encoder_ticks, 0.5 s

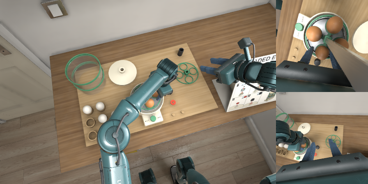R joints 118 61 -102 118 -102 58 43, 519 -198 1157, 67 26 -69, 36 -93 0, 44. L joints 96 -2 -106 56 -79 87 156, 535 -10 969, -2 13 -99, 99 17 0, 55. Torso joints 421. Base. Camera 293 134 1682, 35 -8 -93, -28 -96 -2
3387,2744,890,3395,889,2710,2536,44,3137,2023,845,2685,1144,3040,3826,55,421,0,0,2048

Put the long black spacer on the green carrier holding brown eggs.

3281,2621,820,3242,693,2664,2734,44,3247,2108,878,2772,1184,3131,3764,55,422,0,0,2048
